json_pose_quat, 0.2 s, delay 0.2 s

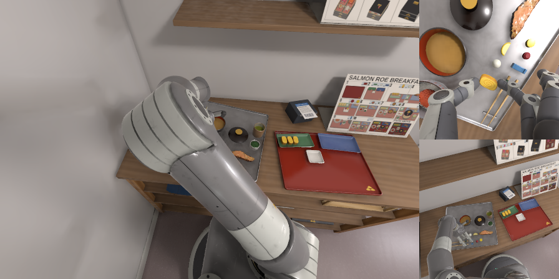R 491 279 89, 3 -11 -99, -96 -28 0, 36, tips 0 -32 175, 30 106 170, 0 27 178, -30 106 170. Base. Camera 11 171 766, 56 11 -82, 19 -98 0
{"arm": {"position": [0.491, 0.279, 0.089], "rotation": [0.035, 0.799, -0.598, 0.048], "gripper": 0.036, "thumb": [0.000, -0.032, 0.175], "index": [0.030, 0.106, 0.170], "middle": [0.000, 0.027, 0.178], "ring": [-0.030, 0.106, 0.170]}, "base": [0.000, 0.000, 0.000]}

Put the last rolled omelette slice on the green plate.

{"arm": {"position": [0.516, 0.183, 0.133], "rotation": [0.036, 0.816, -0.576, 0.047], "gripper": 0.021, "thumb": [0.000, -0.029, 0.175], "middle": [0.000, 0.023, 0.177]}}
